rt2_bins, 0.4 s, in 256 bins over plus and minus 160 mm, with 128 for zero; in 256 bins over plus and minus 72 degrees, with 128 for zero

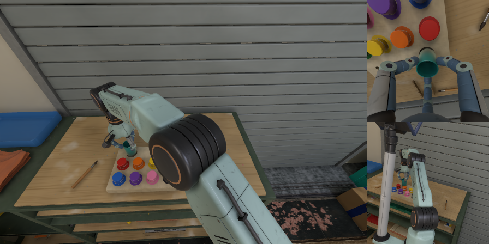R 478 425 106, 3 0 -100, 72 69 2, 40, tips 0 -29 146, 24 14 146, -24 14 146. Base. Camera 62 206 622, 73 -3 -69, -5 -100 0

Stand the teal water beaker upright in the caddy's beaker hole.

0 127 128 117 128 129 128 210 128 128 128 128 128 128 128 128 128 128 128 128
